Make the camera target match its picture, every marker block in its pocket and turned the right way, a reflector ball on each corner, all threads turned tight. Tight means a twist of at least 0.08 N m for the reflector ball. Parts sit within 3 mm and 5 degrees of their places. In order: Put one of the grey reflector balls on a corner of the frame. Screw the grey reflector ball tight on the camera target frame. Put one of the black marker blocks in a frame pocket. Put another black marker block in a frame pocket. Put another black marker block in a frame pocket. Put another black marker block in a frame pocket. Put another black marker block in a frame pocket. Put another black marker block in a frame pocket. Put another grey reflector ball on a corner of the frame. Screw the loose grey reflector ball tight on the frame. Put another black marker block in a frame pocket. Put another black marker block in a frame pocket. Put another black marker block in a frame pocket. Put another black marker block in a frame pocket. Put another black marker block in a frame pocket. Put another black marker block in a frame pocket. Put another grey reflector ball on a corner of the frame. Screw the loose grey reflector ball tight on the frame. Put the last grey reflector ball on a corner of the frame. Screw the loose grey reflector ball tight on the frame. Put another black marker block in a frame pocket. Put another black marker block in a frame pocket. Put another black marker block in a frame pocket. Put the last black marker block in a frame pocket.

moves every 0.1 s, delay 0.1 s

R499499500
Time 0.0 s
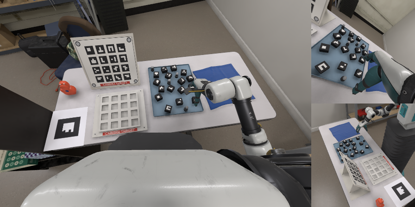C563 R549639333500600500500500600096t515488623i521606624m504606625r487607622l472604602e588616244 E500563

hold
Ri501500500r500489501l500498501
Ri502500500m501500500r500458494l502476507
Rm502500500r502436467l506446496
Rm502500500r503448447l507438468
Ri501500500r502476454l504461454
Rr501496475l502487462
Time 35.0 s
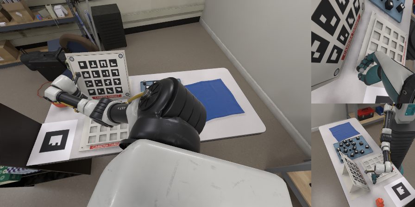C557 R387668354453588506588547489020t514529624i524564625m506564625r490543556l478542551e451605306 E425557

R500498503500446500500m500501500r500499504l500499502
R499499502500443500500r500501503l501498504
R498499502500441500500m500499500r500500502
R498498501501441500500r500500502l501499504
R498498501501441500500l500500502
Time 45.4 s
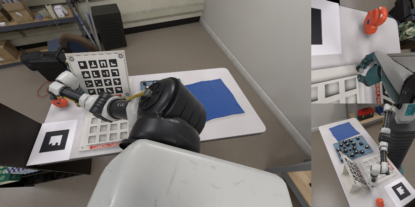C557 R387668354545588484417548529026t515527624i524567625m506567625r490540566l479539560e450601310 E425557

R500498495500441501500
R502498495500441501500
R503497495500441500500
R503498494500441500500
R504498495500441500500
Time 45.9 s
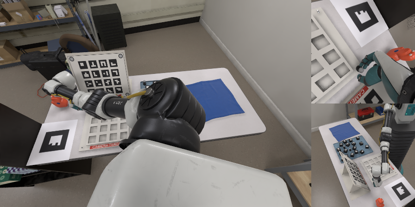C557 R387668354540588526426547452026t515527624i524567625m506567625r490540566l479539560e447597310 E425557

R505498496500441501500
R505497497500442501500
R506498498500441500500
R506498499500440499500
R505498499500441500500
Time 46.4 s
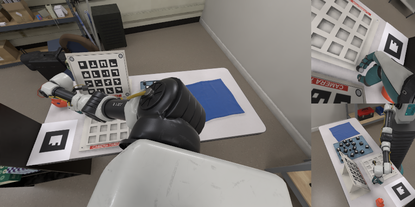C557 R387668353498588547503547412026t515527624i524567625m506567625r490540566l479539560e446598308 E425557

R504497500500443500500
R505498501500448500500
R503498501500460500500
R503499500500473499500
R501498499500486500500
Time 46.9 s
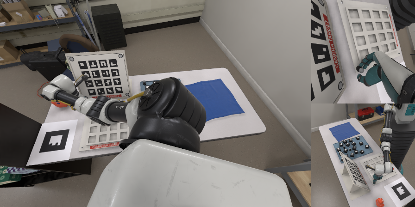C557 R387668353464588530568547443026t515527624i524567625m506567625r490540566l479539560e449602306 E425557

hold
hold
hold
Rt500504500i500494500m500495500
R501499499
Ri500494500m500495500
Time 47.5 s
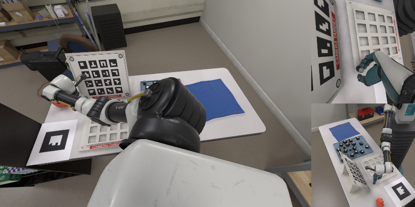C557 R387668353461588527572547449019t515529624i524563626m506564625r490540566l479539560e449603306 E425557

Rt500503500i499494500m500495500
Rt500503500i499494500m500495500
R500498499501501500500i500499499m500495500
R499498499501507500500t500503500i500500499m500500499
R499497498500516500500t500504499i499494498m500497498
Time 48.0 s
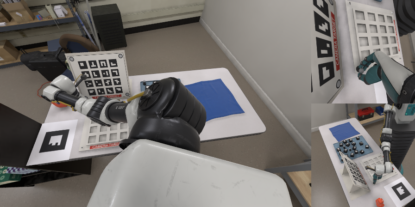C557 R387668353463588528571547447013t515532624i524560626m507560626r490540566l479539560e449602306 E425557

R498497498500532500500t501513496i498489497m499493496r500501498l500500498
R498498497500545500500t502516494i498487496m499490496r500500497l501500497
R497497497500554500500t503516494i498488496m499490496
R496497498500557500500t503514495r500500497l501501497
R496497499500559500500r500500497
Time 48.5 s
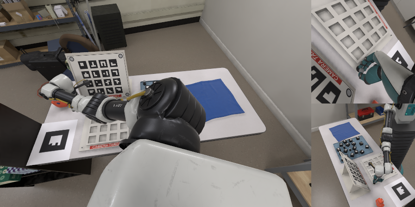C557 R387668353493589546515546413009t515534623i525558626m506558625r490540563l479539557e446598308 E425557

R496497499501559501500m500492497l500500498
R497497500501559501500r500500497l500500498
R497497501501559500500
R498497502500559500500r500501497l500501498
R498497502500559500500
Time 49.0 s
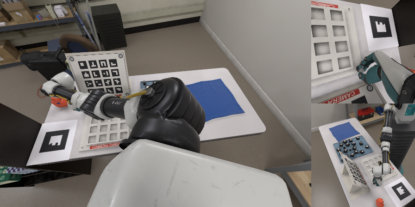C557 R387668353533588534440547435009t515534624i525558626m506558625r490540559l479540554e446596309 E425557

R499497503501558501500
R500497503501559500500t503515495r500501498l500501498
R501497503501559500500
R502497503500559500500
R503497502500559500500r499502499
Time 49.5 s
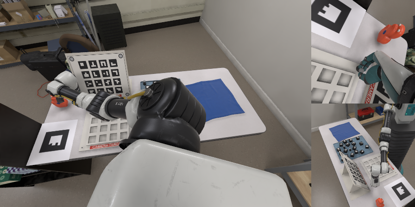C557 R387668354545588486416547526009t515534624i525558626m506558625r490541556l478541551e450601310 E425557

R503497502500559500500
R504497501501559500500
R504497500501559500500
R505497500500559500500
R505497499499559500500
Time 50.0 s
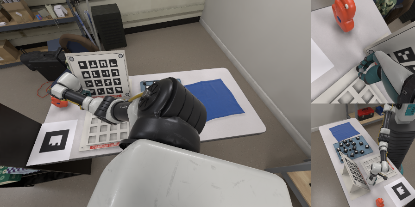C557 R387668354511588455478547586009t515534624i525558626m506558625r490543556l478541551e455606308 E425557

R504497498500559499500t504518493i496487495m499491496
R504497497500559499500
R504497497500559500500t504521492i496486494m500490495
R504497496500559500500t504522492i497484494m500489495
R503497495500559500500
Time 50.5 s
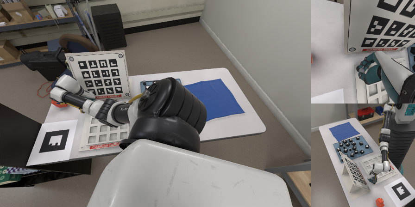C557 R388668354471588463554547570009t515534623i524558626m506558625r490543556l478541551e455608307 E425557

R502497495499558500500t505522491
R501497495499556500500
R501497495500553500500
R500497496500541500500
R500497497500527500500
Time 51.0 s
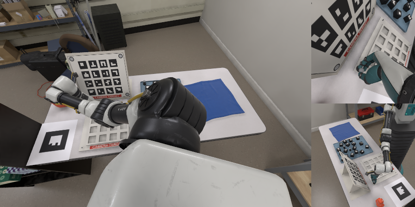C557 R387668353454588505588547491008t515535623i526557626m506558625r490543556l478541551e451605305 E425557

R501497498500513500500
hold
R501497499500501501500
hold
hold
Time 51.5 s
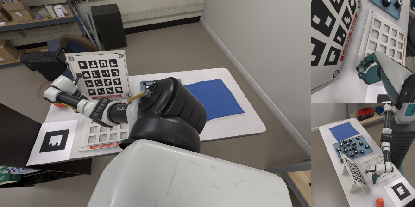C557 R388668353454588510586547481008t515535623i526557626m506558625r490543556l478541551e451605305 E425557

Ri495484493
hold
R500497499500500500500
R500496499
hold
